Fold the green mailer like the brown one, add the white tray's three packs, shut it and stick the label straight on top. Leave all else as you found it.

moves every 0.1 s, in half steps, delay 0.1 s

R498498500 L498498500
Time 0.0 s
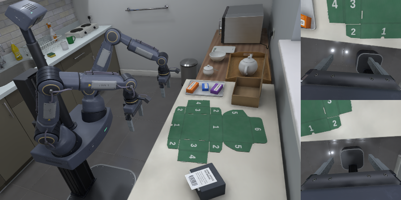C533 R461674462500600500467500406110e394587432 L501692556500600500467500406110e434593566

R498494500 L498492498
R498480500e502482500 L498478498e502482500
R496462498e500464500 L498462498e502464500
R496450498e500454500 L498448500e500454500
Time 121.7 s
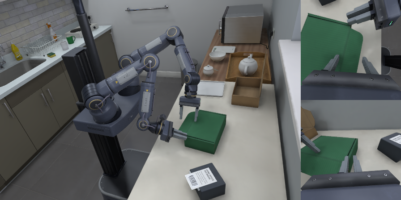C533 R521704460590540486485501401014e486615506 L528705494481589459406496535073e523609581

hold
hold
hold
R498496500
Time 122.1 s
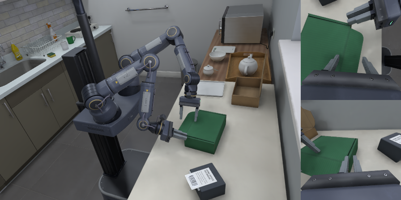C533 R521704460591540486485501401014e486615506 L528705494482589459406497535073e523609581

R504484496500502504500
R528482486500512502500
R546492476500520502500
R546504476500518502500
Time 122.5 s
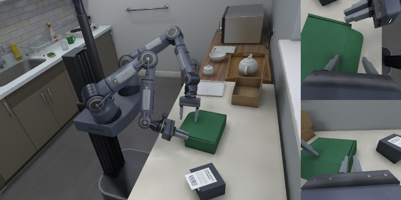C533 R525702459589542482480500402014e484611506 L528705494482589459406497535073e523609581

R530514482500512500500
R514522490500508500500e508524508
R504524496
R498520500 Le502504478
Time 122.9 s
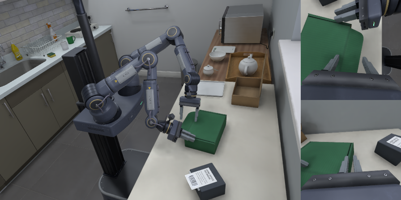C533 R531704455587541474472500404014e484611507 L528705494482589459406497535073e523609581

R496520498 Le496494468
Le494490464
L494522500506502506500e494492464
L496504492504514504500e498498472
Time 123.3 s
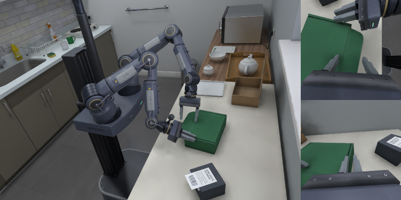C533 R531704455588539474471501404014e485613508 L528705494482589459406497535074e522605577

L500484480502526500500
R494520500 L502478466496522490500
L504486464490510478500
L498496466484504470500
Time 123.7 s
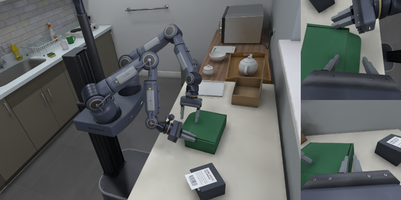C533 R531704455588539474471501404014e485613508 L529702490481590460412502547074e520604573

L490502468482500466500
L484508472482500466500
L482516478482500466500
L484522488482500468500
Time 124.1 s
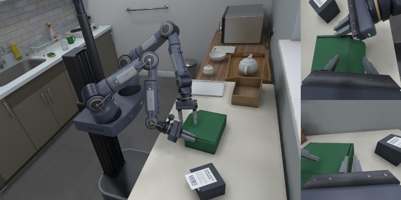C533 R531704455588539474471501404014e485613508 L527703483502586449416529546074e516597567

L486522494482500468500
L494516496482500466500
L500506498482500466500
L506500498482498466500
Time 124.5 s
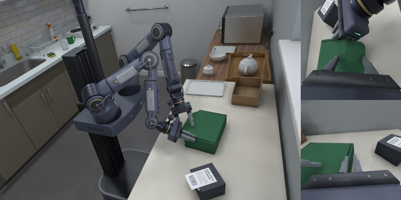C533 R531704455588539474471501404014e485613508 L524708482521576438426554540074e504591548

L510498496482498466500e476522440
L510492494482500466500e496528462
L510488494482500466500e508530478
L506490496488500478500e508522488
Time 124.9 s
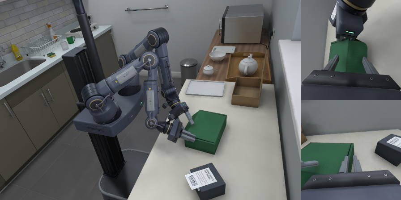C533 R531704455588539474471501404014e485613508 L526707482538559429442575532075e499594535

Le504510496
L502498498498500498500
hold
hold
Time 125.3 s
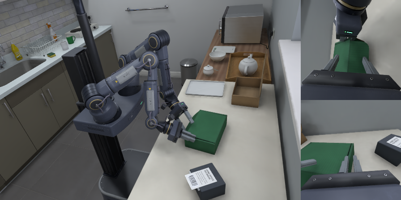C533 R531704455588539474471501404014e485613508 L527706481542554427447580529074e500597534

L506500496
L510498494
L512496492500498502500
L512492492502498502500
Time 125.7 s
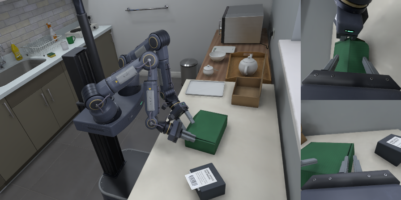C533 R531704455588539474471501404014e485613508 L528706481542554427447580529075e500597534

L510488492502500502500
L508484492502500504500
L508484492502500506500
L508482492502500508500
